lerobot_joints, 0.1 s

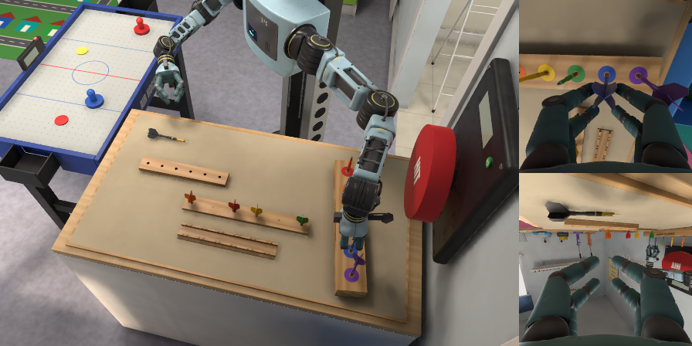R joints 7 45 -25 117 -76 39 30, 452 -51 121, 33 92 -19, -94 34 0, 15, tips 18 -16 131, 19 16 131, -19 16 131, -19 -16 131. L joints 104 97 -95 63 81 -101 -162, 282 708 145, -8 1 -100, 60 80 -4, 22, tips 18 19 131, 19 -19 131, -19 -17 131, -19 17 131. Torso joints 643. Base. Camera 753 1015 1142, -31 -50 -81, -85 53 0
{"right_j1.pos": 7.5, "right_j2.pos": 44.9, "right_j3.pos": -25.2, "right_j4.pos": 117.0, "right_j5.pos": -75.8, "right_j6.pos": 38.7, "right_j7.pos": 29.6, "right_grip.pos": 14, "right_thumb_x.pos": 18.2, "right_thumb_y.pos": -15.7, "right_thumb_z.pos": 131.3, "right_index_x.pos": 18.6, "right_index_y.pos": 15.9, "right_index_z.pos": 131.3, "right_middle_x.pos": -18.6, "right_middle_y.pos": 16.4, "right_middle_z.pos": 131.4, "right_ring_x.pos": -18.6, "right_ring_y.pos": -16.1, "right_ring_z.pos": 131.3, "left_j1.pos": 104.3, "left_j2.pos": 96.8, "left_j3.pos": -94.6, "left_j4.pos": 62.6, "left_j5.pos": 81.0, "left_j6.pos": -101.3, "left_j7.pos": -161.7, "left_grip.pos": 20, "left_thumb_x.pos": 18.4, "left_thumb_y.pos": 19.4, "left_thumb_z.pos": 130.9, "left_index_x.pos": 18.6, "left_index_y.pos": -18.7, "left_index_z.pos": 130.8, "left_middle_x.pos": -18.6, "left_middle_y.pos": -16.7, "left_middle_z.pos": 130.7, "left_ring_x.pos": -18.6, "left_ring_y.pos": 16.7, "left_ring_z.pos": 130.8, "t1.pos": 643.1, "forward.pos": 0.0, "left.pos": 0.0, "turn_left.pos": 0.0}

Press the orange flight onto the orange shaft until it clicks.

{"right_j1.pos": 7.5, "right_j2.pos": 44.9, "right_j3.pos": -25.2, "right_j4.pos": 117.0, "right_j5.pos": -75.8, "right_j6.pos": 38.7, "right_j7.pos": 29.6, "right_grip.pos": 14, "right_thumb_x.pos": 18.2, "right_thumb_y.pos": -15.8, "right_thumb_z.pos": 131.3, "right_index_x.pos": 18.6, "right_index_y.pos": 16.0, "right_index_z.pos": 131.4, "right_middle_x.pos": -18.6, "right_middle_y.pos": 16.3, "right_middle_z.pos": 131.6, "right_ring_x.pos": -18.6, "right_ring_y.pos": -16.1, "right_ring_z.pos": 131.5, "left_j1.pos": 104.5, "left_j2.pos": 97.0, "left_j3.pos": -94.3, "left_j4.pos": 62.8, "left_j5.pos": 80.7, "left_j6.pos": -101.7, "left_j7.pos": -161.7, "left_grip.pos": 18, "left_thumb_x.pos": 18.4, "left_thumb_y.pos": 18.0, "left_thumb_z.pos": 131.6, "left_index_x.pos": 18.6, "left_index_y.pos": -18.8, "left_index_z.pos": 131.2, "left_middle_x.pos": -18.6, "left_middle_y.pos": -18.2, "left_middle_z.pos": 131.5, "left_ring_x.pos": -18.6, "left_ring_y.pos": 16.9, "left_ring_z.pos": 130.4, "t1.pos": 643.1, "forward.pos": 0.0, "left.pos": 0.0, "turn_left.pos": 0.0}
